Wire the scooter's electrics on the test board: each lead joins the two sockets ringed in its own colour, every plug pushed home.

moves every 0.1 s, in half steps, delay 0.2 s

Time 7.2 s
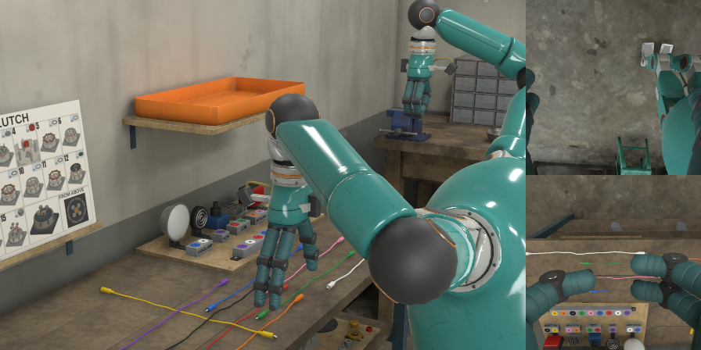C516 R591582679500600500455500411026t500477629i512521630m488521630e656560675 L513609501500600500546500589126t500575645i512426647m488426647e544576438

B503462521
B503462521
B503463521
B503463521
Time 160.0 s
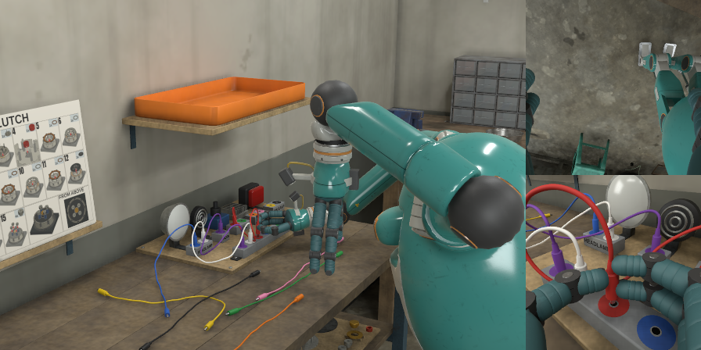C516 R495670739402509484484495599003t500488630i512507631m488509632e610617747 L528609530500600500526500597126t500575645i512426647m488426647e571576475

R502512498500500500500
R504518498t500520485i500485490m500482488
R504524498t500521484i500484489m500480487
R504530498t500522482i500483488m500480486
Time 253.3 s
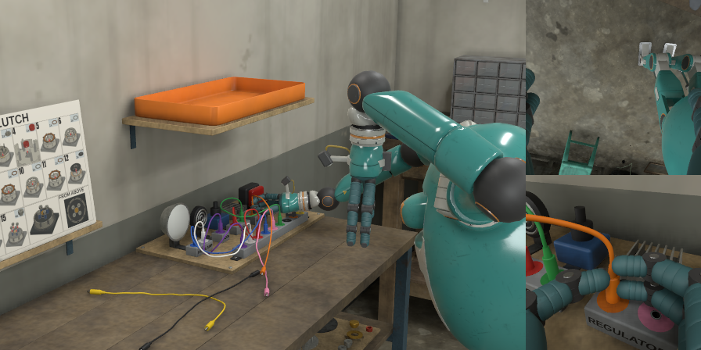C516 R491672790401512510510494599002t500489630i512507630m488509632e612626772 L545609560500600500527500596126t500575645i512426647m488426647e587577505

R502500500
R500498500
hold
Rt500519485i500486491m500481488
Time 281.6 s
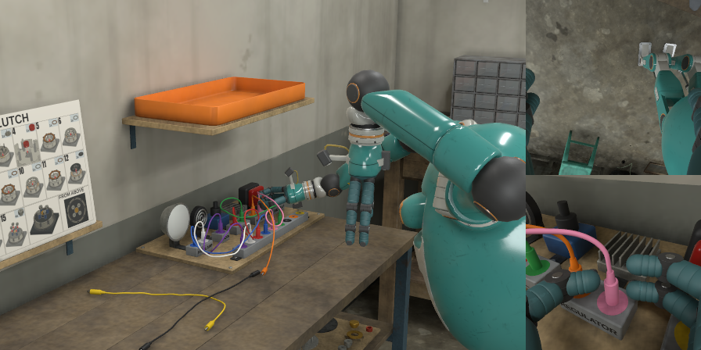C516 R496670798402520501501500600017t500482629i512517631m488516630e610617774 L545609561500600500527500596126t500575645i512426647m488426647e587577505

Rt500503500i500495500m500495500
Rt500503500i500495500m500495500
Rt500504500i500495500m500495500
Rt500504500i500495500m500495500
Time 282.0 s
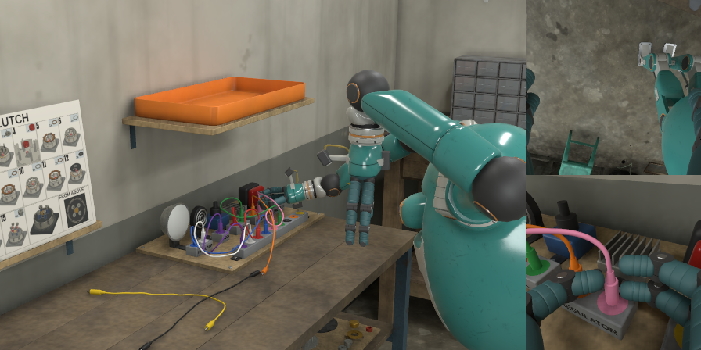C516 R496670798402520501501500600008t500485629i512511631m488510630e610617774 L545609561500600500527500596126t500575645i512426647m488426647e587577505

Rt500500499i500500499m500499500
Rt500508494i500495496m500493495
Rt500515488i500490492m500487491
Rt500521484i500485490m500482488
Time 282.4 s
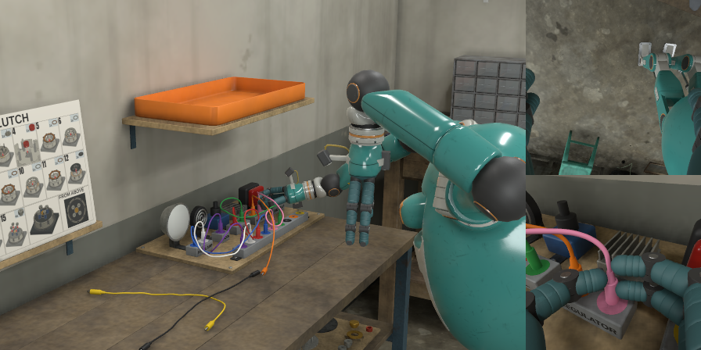C516 R496670798402520501501500600004t500486630i512507630m488509631e610616774 L545609561500600500527500596126t500575645i512426647m488426647e587577505

Rm500481488
Rt500521484i500487492
Rt500521484i500488493m500480489
Rm500480488
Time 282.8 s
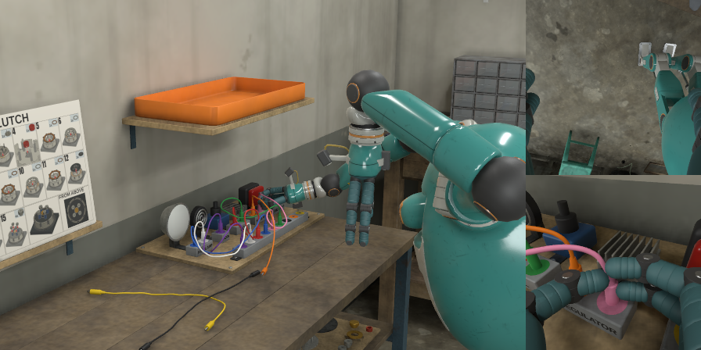C516 R496671798402521501501500600000t500488630i512502627m488509630e610617774 L545609561500600500527500596126t500575645i512426647m488426647e587577505

Rt500521483i500487492
hold
R500508498
R502514498
R502520498
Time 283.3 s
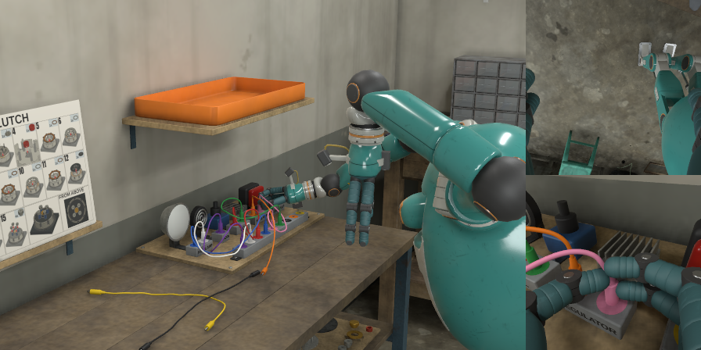C516 R496671798402520501501500600000t500489630i512501628m488509631e610617774 L545609561500600500527500596126t500575645i512426647m488426647e587577505

R502528498
R502534498
R504538498
R504540498
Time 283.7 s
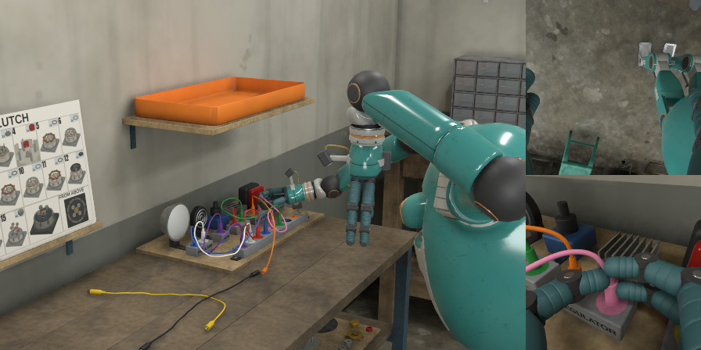C516 R496671798402518501501500600000t500489630i512501628m488509631e610618774 L545609560499600500527500596126t500575645i512426647m488426647e587577505

hold
hold
R504528498
R504516498
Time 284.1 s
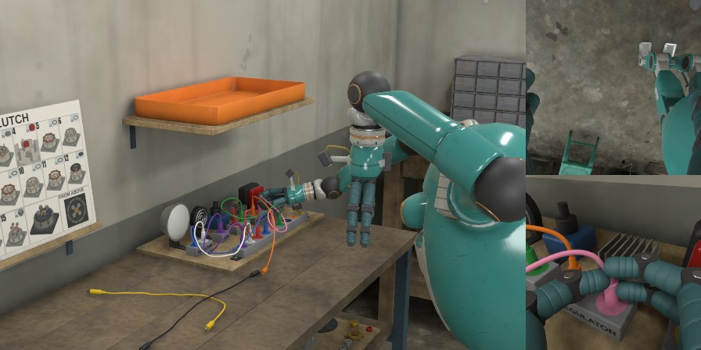C516 R496671798402518501501499600000t500489630i512501628m488509631e609619774 L545609560500600500527500596126t500575645i512426647m488426647e587577505

R504508498
R502502498
R502500498
hold
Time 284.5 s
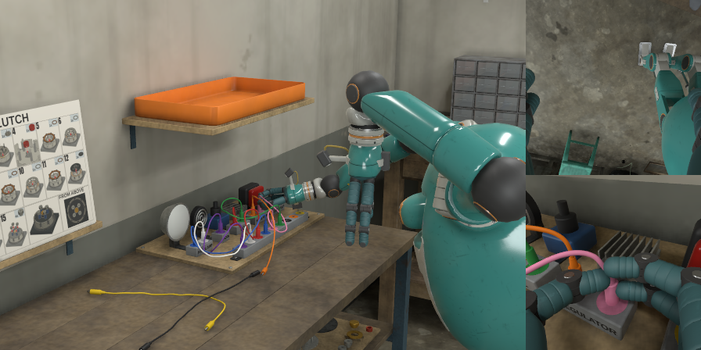C516 R496671798402520501501500600000t500489630i512501628m488509631e610617774 L545609561500600500527500596126t500575645i512426647m488426647e587577505

Rt500522482m500479487
hold
Rt500521483m500480488
Rt500514489i500495495m500486491
Rt500501495i500509500m500501497
Rt500490499i500518502m500511499
R502502500t500488500i500519503m500513500
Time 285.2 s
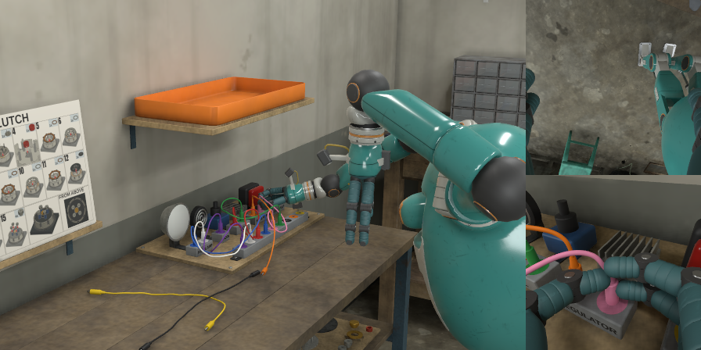C516 R496671798402520501501500600000t500489631i512502628m488509631e611617774 L545608561499600500527500596126t500575645i512426647m488426647e587577505

Rt500489501m500512501
Rt500495500i500506501m500505500
Rt500499500i500501500m500501500
hold
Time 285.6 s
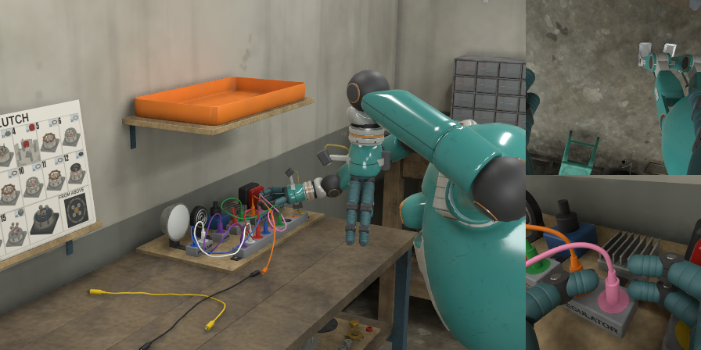C516 R496671798402520501501500600026t500478630i512521631m488522631e611617774 L545609561499600500527500596126t500575645i512426647m488426647e587577505

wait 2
R502500500
R508498500
R518494499
R528488499
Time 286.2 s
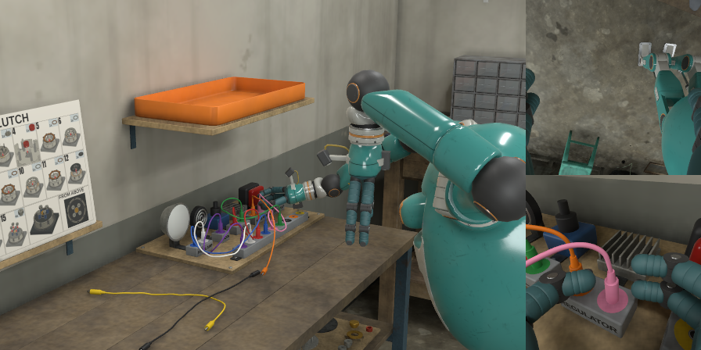C516 R497671798402520501501500600027t500477630i512522631m488522631e611616775 L545609561500600500527500596126t500575645i512426647m488426647e587577505

R536480500
R538478498
R534478500
R526484499
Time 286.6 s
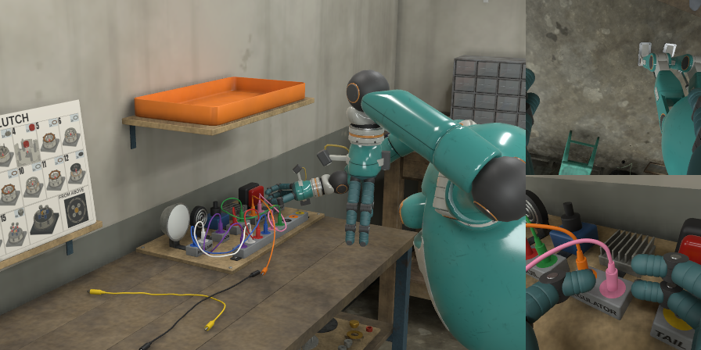C516 R504667798402520501501500600027t500477630i512522631m488522631e618611776 L545609561500600500527500596126t500575645i512426647m488426647e587577505

R512490499
hold
R500500500
hold
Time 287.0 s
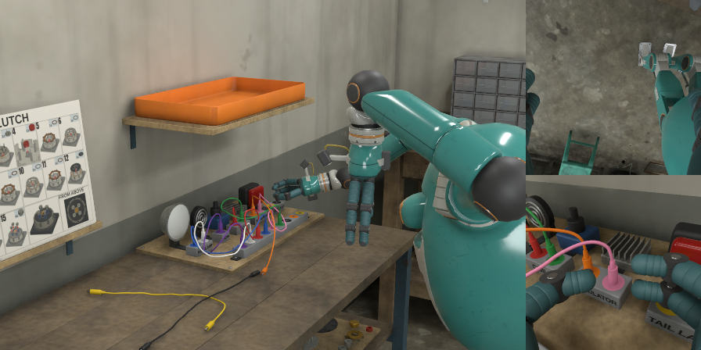C516 R507664798402520501501500600027t500477630i512522631m488522631e621608777 L545609561500600500527500596126t500575645i512426647m488426647e587577505

R506500500t500496500i500504500m500504500
R532494500500500498500t500488501i500512502m500512502
R564486497498498496500t500486507i500520513m500520513
R589480489498496492500t500482515i500518515m500518515
R601480479501494486500t500488513
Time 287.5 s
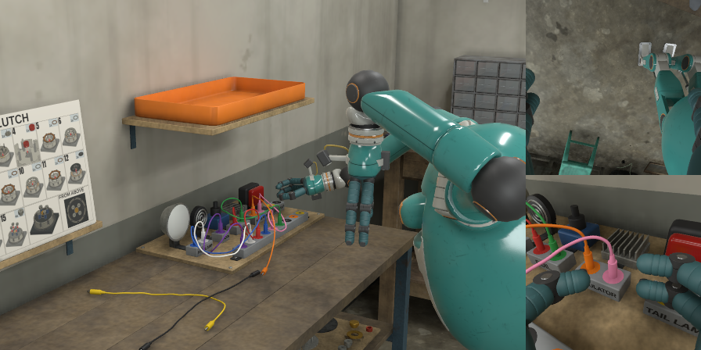C516 R515663798402522500500500600048t500468632i512533636m488533636e627603777 L545609561500600500527500596126t500575645i512426647m488426647e587577505

R594480457501492482500i500504504m500504504
R578486432499490478500
R543494410499488476500
R507498396501486474500t500499500
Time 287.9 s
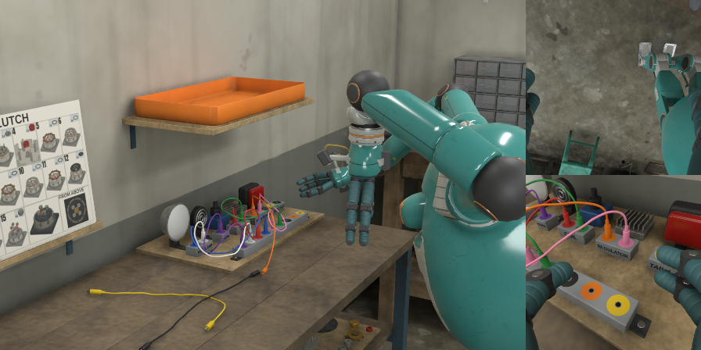C516 R535659788406535496495500600072t500455646i512544646m488544646e639585774 L545609561500600500527500596126t500575645i512426647m488426647e587577505

R482502389504482470500
R469504398504482470500
R476506431501488480500
R486504463501494490500
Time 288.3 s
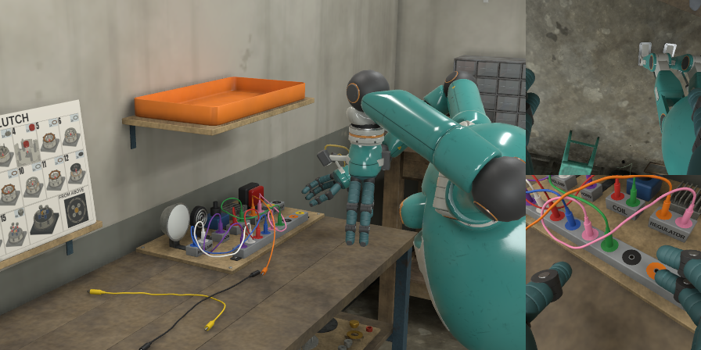C516 R533660765417554486484500599073t500454646i512544646m488544646e640581772 L545609561500600500527500596126t500575645i512426647m488426647e587577505

R491502482502498494500
R491500485502496494500
R493502480500494494500
R493502478498494494500
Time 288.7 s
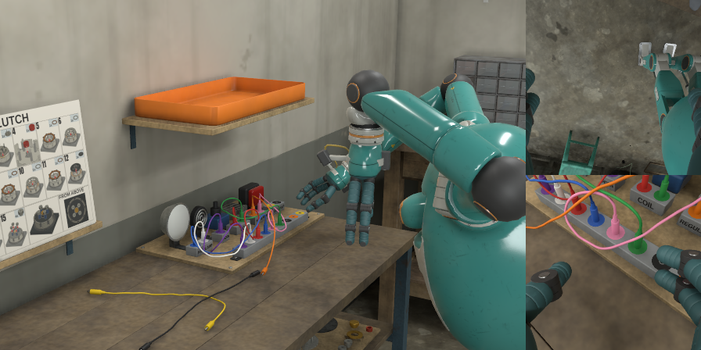C516 R531660760421559485480499598073t500454646i512544646m488544646e638583773 L545609561500600500527500596126t500575645i512426647m488426647e587577505

R493502482500494494500
R493502486500496494500
R491500485500496494500
R491500485500496494500
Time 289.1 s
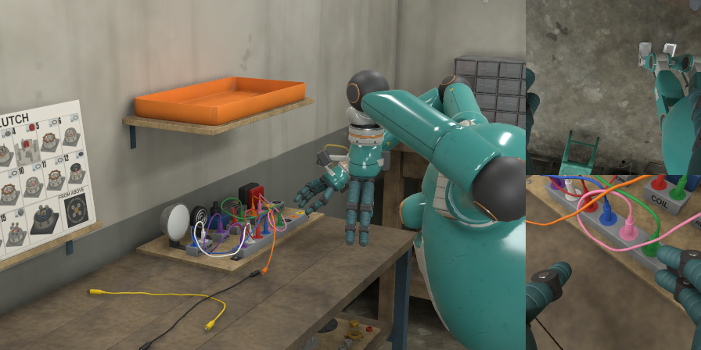C516 R530661755424563482477500597073t500454646i512544646m488544646e636584774 L545609561500600500527500596126t500575645i512426647m488426647e587577505

R491502484502498494500
R491502482502496494500
R478504461505490484500
R460506428508482470500e429540510
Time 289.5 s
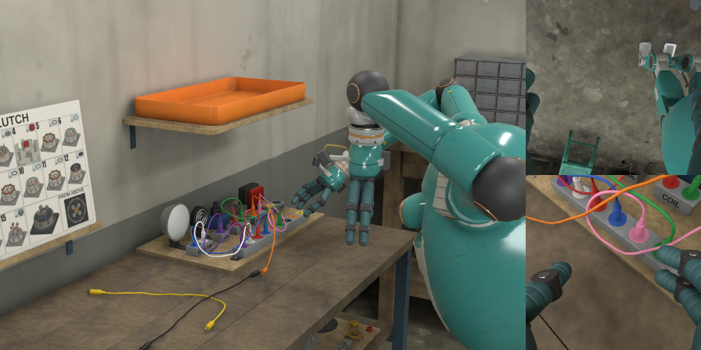C516 R528661751428567481474500597073t500454646i512544646m488544646e634586775 L545609561500600500527500596126t500575645i512426647m488426647e587577505

R447508409512476463500e394554506
R443508403516474461500
R445510405520472459500
R445516403522470455500
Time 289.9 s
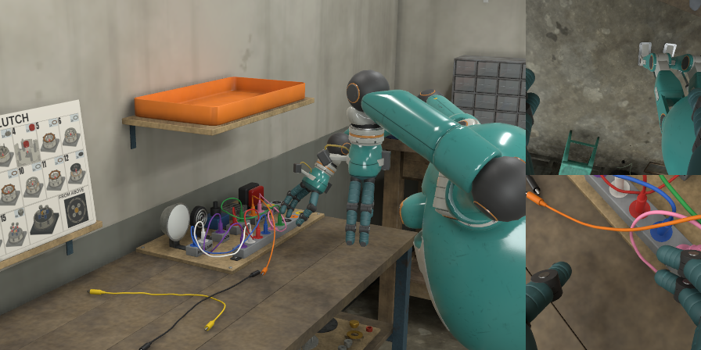C516 R518663733450584477459500591073t500454646i512544646m488544646e614597776 L545608561499600500527500596126t500575645i512426647m488426647e588576505

R445512405526470457500
R447514405530468460500
R451516411530468464500
R456516414530470466500
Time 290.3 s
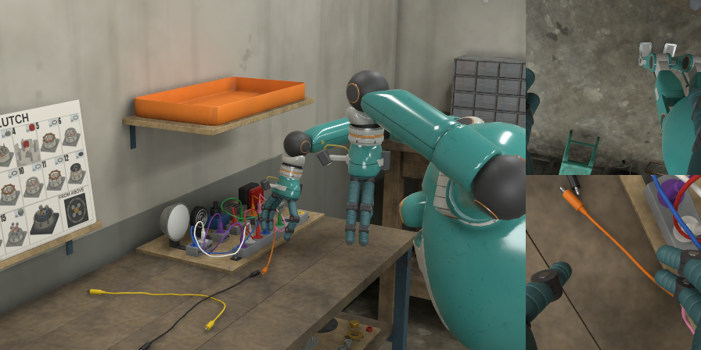C516 R507667712485598487438500579073t500454646i512544646m488544646e578605761 L545609561500600500527500596126t500575645i512426647m488426647e587576505

R462518418530474472500e392490374
R466520424525478479500e416490381
R475522437517484485500
R485520451511490491500
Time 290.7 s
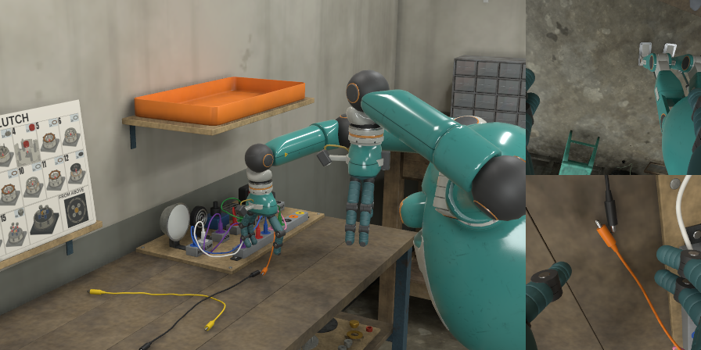C516 R499671694507599508423500564073t500454646i512544646m488544646e554605734 L545609561500600500527500596126t500575645i512426647m488426647e587577505

R492514470
hold
hold
hold
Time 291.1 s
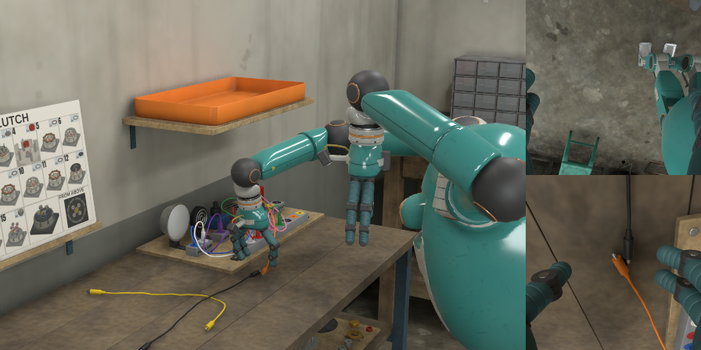C516 R497674687511598513421501561073t500454646i512544646m488544646e550606723 L545609561499600500527500596126t500575645i512426647m488426647e587577505

hold
R500508500490500499500
R504514500480502499500
R506518500476502499500
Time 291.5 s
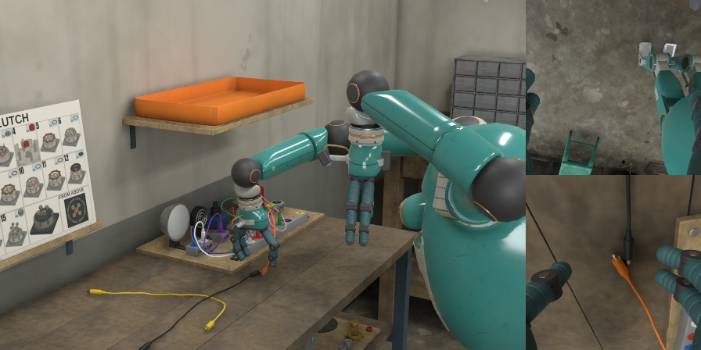C516 R497675687511599510421503561073t500454646i512544646m488544646e550607724 L545609561500600500527500596126t500575645i512426647m488426647e587577505

R504516498478502501500
R504516498482502499500
R506518498488502499500
R504522498494500500500
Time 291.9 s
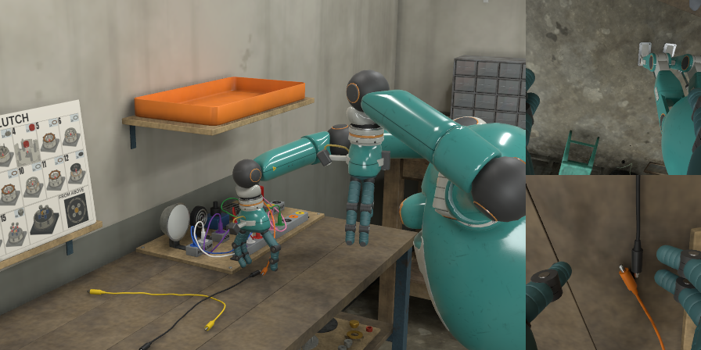C516 R498678686512599494422513561073t500454646i512544646m488544646e553611730 L545609561500600500527500596126t500575645i512426647m488426647e587577505

R502522498
R500518500
R500512500
R500504498498500500500
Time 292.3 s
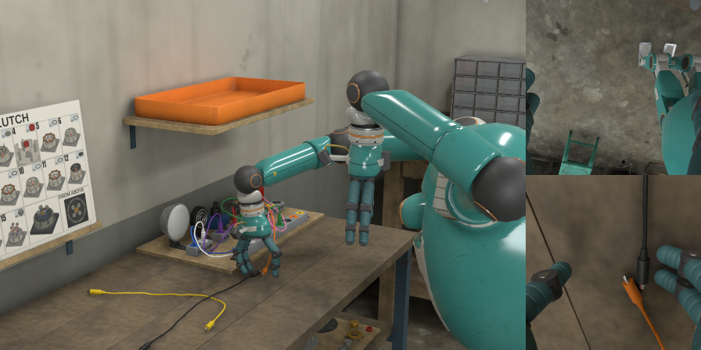C516 R498683686512599492422515561073t500454646i512544646m488544646e554614731 L545609561500600500527500596126t500575645i512426647m488426647e587577505

R502502496498500498500i500500501
R502502496498500496500
R502502494496500496500
R503502490496500494500
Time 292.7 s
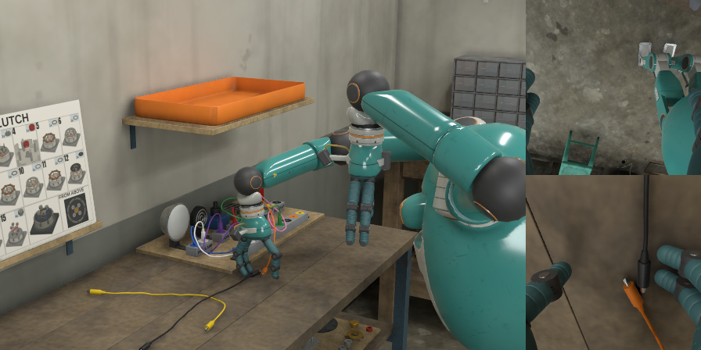C516 R498683686512599491422516561073t500454646i512545646m488544646e554614730 L545609561499600500527500596126t500575645i512426647m488426647e587577505

R505502490496500494500
R505504488
R507504486496498496500i500497501
R509504480
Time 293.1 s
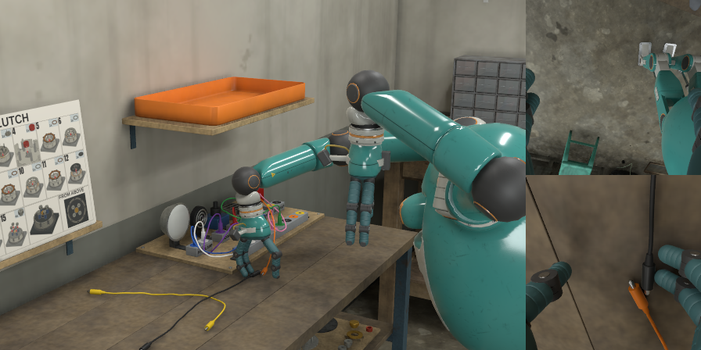C516 R499682684515598489423518561074t500454646i512546646m488544646e553615730 L545609561500600500527500596126t500575645i512426647m488426647e587577505

R511504477
R511506475500500498500
R511506477
R511506477i500497500
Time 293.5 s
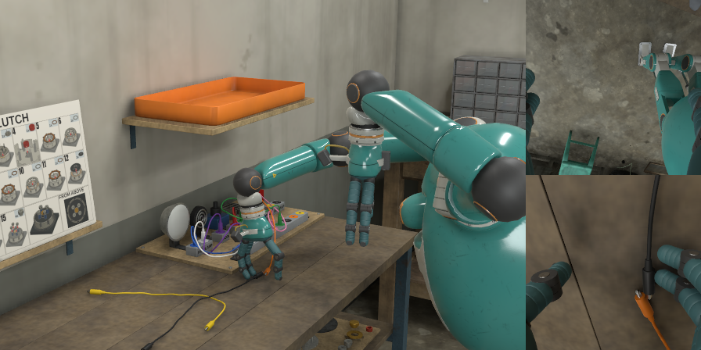C516 R501682680515598488423519560073t500454646i512545647m488544646e553615728 L545609561500600500527500596126t500575645i512426647m488426647e587577505

R511506477
R509504480i500497500
R507504486
hold
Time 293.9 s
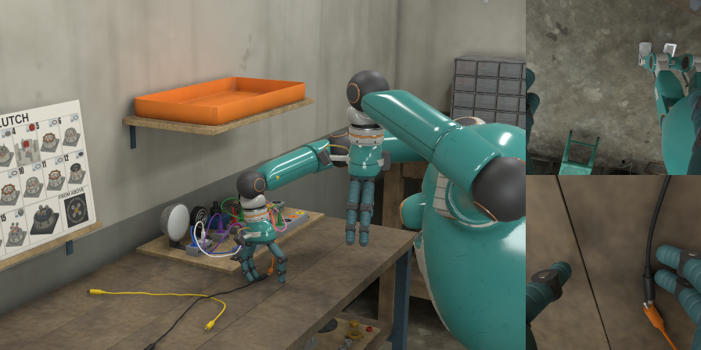C516 R502682676515598488423519561073t500454646i512544646m488544646e553615727 L545609561500600500527500596126t500575645i512426647m488426647e587577505

R502504496
hold
hold
R500498500504502498500t500504495i500493492m500493492
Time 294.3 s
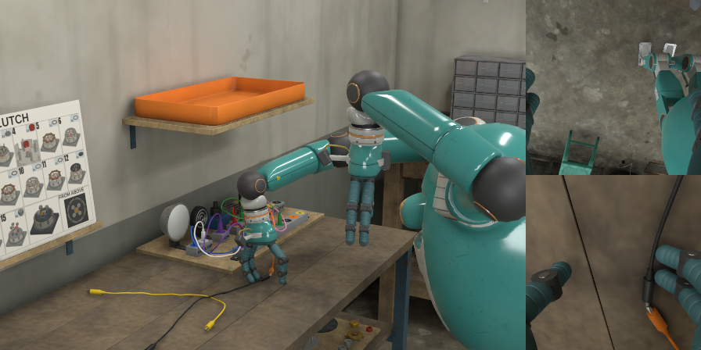C516 R503682675515598488423520561072t500454646i512544646m488544646e552615727 L545609561500600500527500596126t500575645i512426647m488426647e587577505

R500490502510504499500t500509490i500488484m500487484
R496484504512506501500t500512485i500490486m500488486
R496484504512508501500t500511488i500491492m500490492
R496486506512508501500t500507493i500490497m500490497
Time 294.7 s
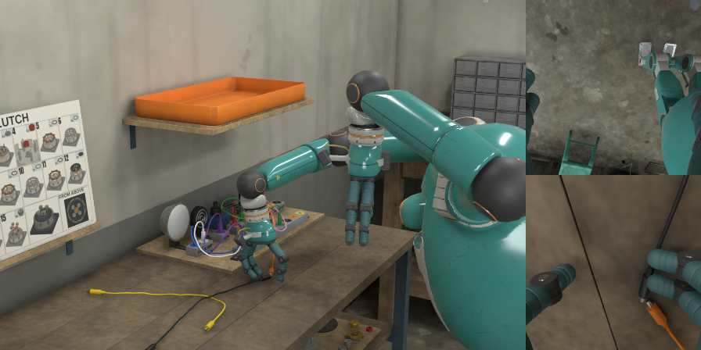C516 R502681675515599493425516564051t500464636i512532633m488532633e551613726 L545609561500600500527500596126t500575645i512426647m488426647e587577505

R494488508514506503500i500494499m500494499
R493490510514506501500t500503500i500495500m500495500
R491490510512506501500t500506500i500497500m500497500
R491492510512506501500i500499500m500499500
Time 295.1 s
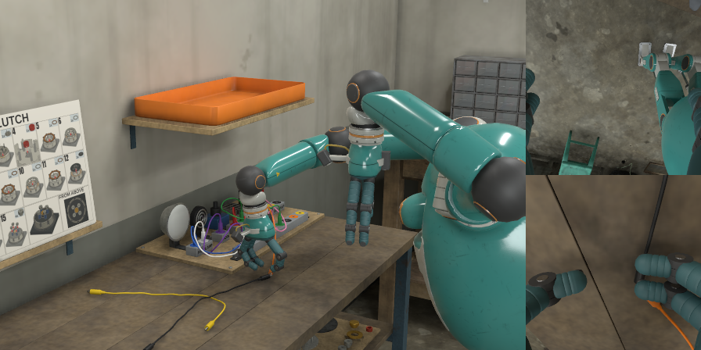C516 R501678677514599502428509569035t500471629i512524631m488524630e550610723 L545609561499600500527500596126t500575645i512426647m488426647e587577505

R491492510512506501500t500509497i500496498m500496498
R491492510510506503500t500499500i500499500m500499500
R491494512508504502500t500504498i500494498m500495498
R491496512504502500500t500499502i500501501m500501501
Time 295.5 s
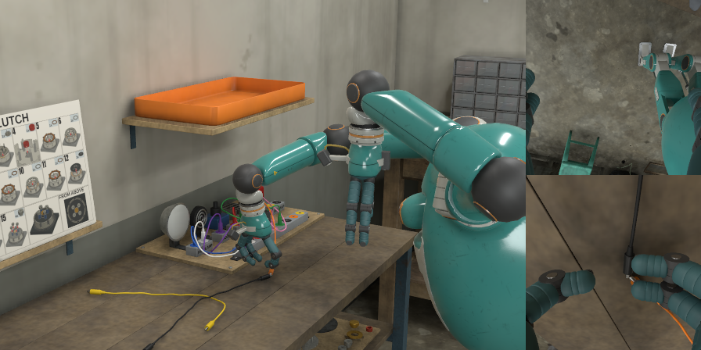C516 R499676680514599510432502573025t500479628i512521630m488520629e549608720 L545609561500600500527500596126t500575645i512426647m488426647e587577505

R491496510t500500501
R494498506
hold
hold
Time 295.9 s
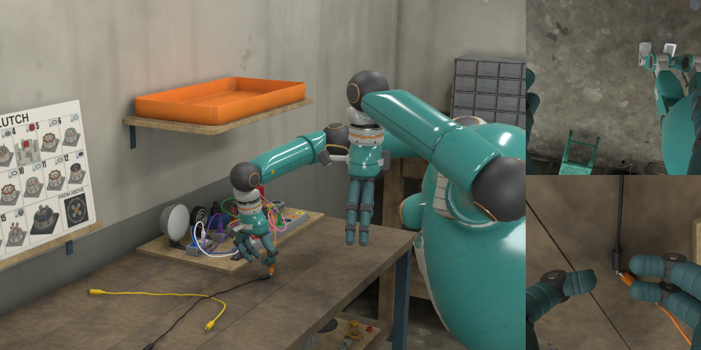C516 R498675682514598511432501574026t500478629i512521631m488521630e549607720 L545609561500600500527500596126t500575645i512426647m488426647e587577505

R504522506500504500500
R507542512502510502500
R509548515502510502500
R507542510
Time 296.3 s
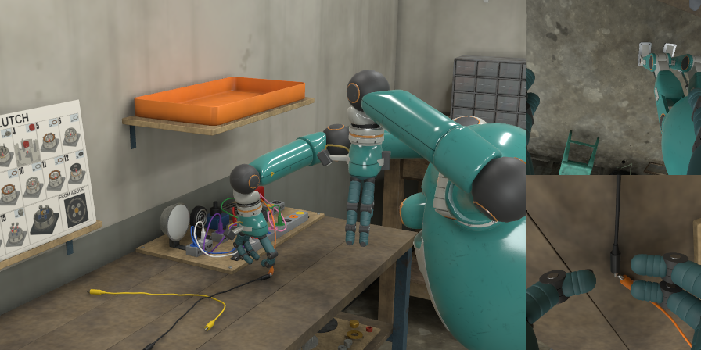C516 R498680683514598511435500576026t500478629i512521631m488521630e549610721 L545609561500600500527500596126t500575645i512426647m488426647e587577505

R504534506500502500500
R502526500
R500520498
R500516500
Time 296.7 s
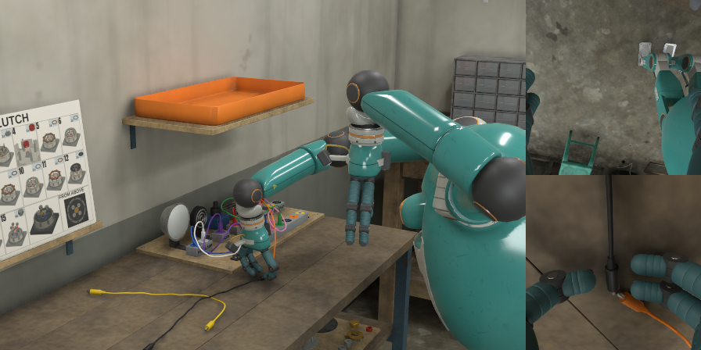C516 R499687684513598511437500578026t500478629i512521631m488521630e550614721 L545609561500600500527500596126t500575645i512426647m488426647e587577505

hold
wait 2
Rt500505500i500497501m500495500
hold
Rt500505500m500495500
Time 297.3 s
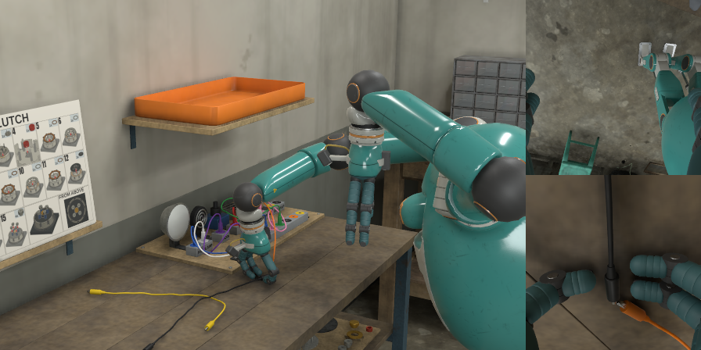C516 R499689685513599511437499578026t500478629i512520629m488521630e550615721 L545609561500600500527500596126t500575645i512426647m488426647e587577505

Rt500503500i500497502m500495500
Rt500502500i500497502m500495500
Rt500502500i500497502m500495500
Rt500503500i500497502m500495500
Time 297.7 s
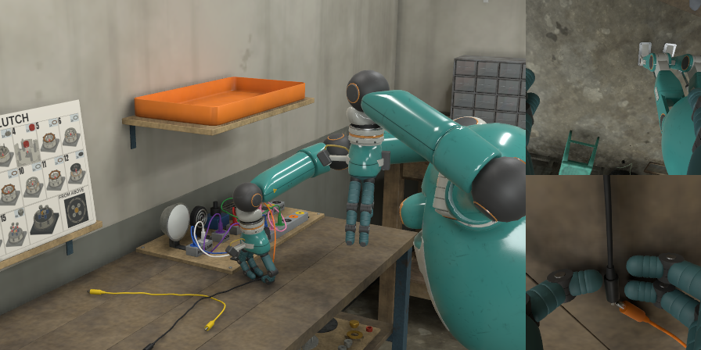C516 R499689685513599511437499578015t500484629i512517629m488515630e550615721 L545609561500600500527500596126t500575645i512426647m488426647e587577505

Rt500503500i500497501m500495500
Rt500504500i500497501m500495500
Rt500499500i500497502m500501500
R502506500t500498500i500497502
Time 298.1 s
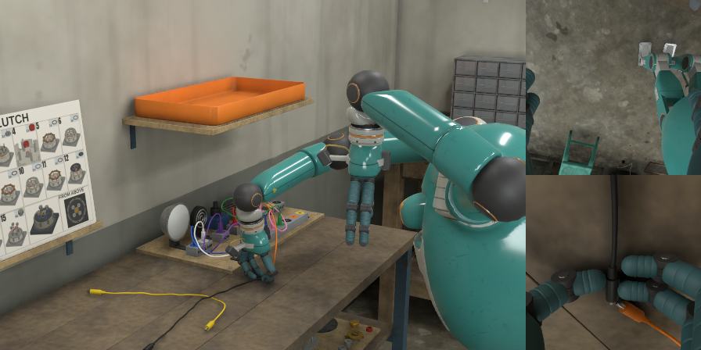C516 R499689684513599511437499578008t500486630i512513629m488510631e550615721 L545609561500600500527500596126t500575645i512426647m488426647e587577505

R502506500i500497501
Ri500496501
hold
Ri500497502
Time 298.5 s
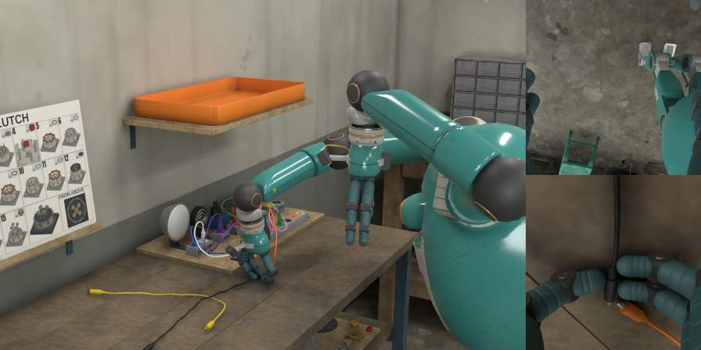C516 R499689685513599511437499578008t500485629i512510629m488511631e550615721 L545609561500600500527500596126t500575645i512426647m488426647e587577505

Ri500497502
Rt500509496i500496499m500494497
Rt500516490i500490494m500487492
Rt500521485i500486491m500482489
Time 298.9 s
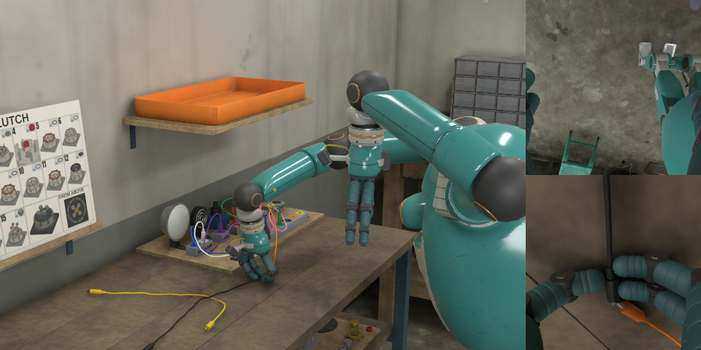C516 R499689685513599511437499578007t500485629i512507629m488511631e550615721 L545609561500600500527500596126t500575645i512426647m488426647e587577505

Rt500520486
R502500498
R502494500i500485492
R502488500t500520485i500485491m500481488
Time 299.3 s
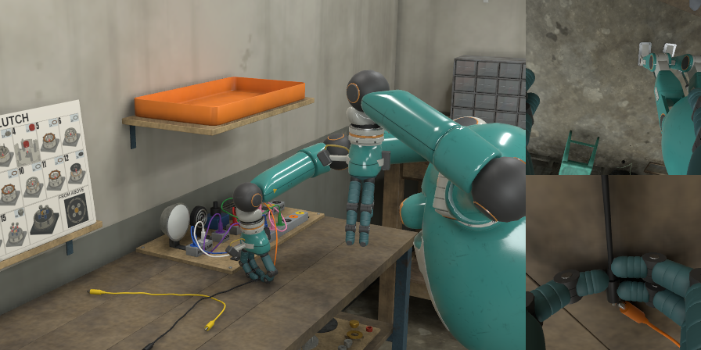C516 R499689684513599511437499578003t500488629i512507628m488510630e550615721 L545609561500600500527500596126t500575645i512426647m488426647e587577505

R500482500t500518487i500487492m500483490
R500478500t500515490i500489494m500485492
R500472500
R498476500
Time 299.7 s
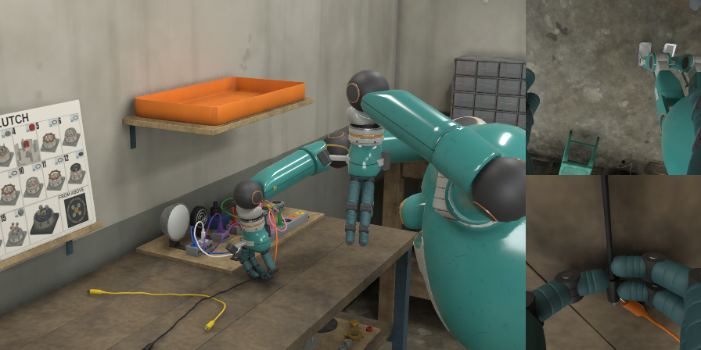C516 R499686684513598511437500578003t500488629i512507629m488510631e550613722 L545609561499600500527500596126t500575645i512426647m488426647e587577505

hold
hold
hold
Re500490500
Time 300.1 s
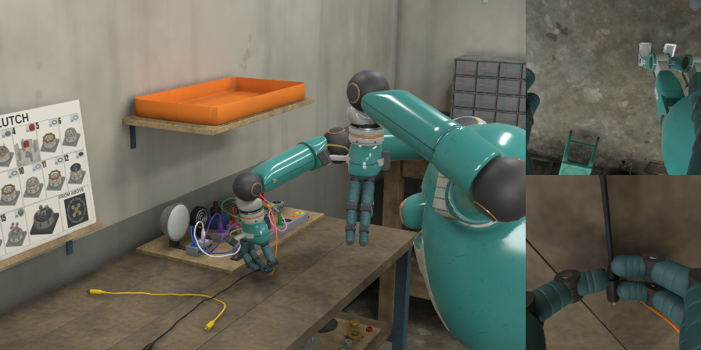C516 R499682684513598511437500578003t500488630i512507630m488510631e550611722 L545609561499600500527500596126t500575645i512426647m488426647e587577505

Re496474496
Re496464494
Re496462492
Re495462488
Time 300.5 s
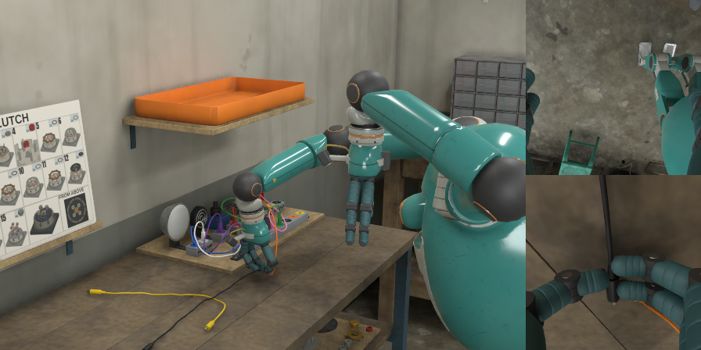C516 R499682684513598511437500577003t500488630i512507630m488510631e549606721 L545609561500600500527500596126t500575645i512426647m488426647e587577505

Re497462486
R506488502e500460494
R522462503e509452516
R544444506
